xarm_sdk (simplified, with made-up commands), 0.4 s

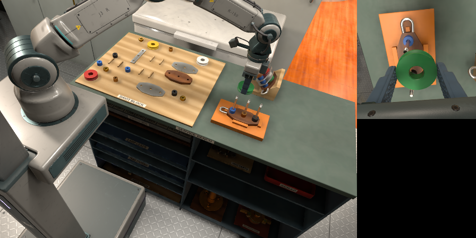R 445 -537 971, 0 0 -100, 100 -3 0, 57. Base. Camera -315 -535 1585, 62 20 -76, 38 -92 7
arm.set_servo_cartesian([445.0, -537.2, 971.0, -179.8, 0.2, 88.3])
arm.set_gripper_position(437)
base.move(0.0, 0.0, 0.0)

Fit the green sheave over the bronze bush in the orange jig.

arm.set_servo_cartesian([428.2, -557.5, 954.6, -179.8, 0.3, 88.3])
arm.set_gripper_position(361)
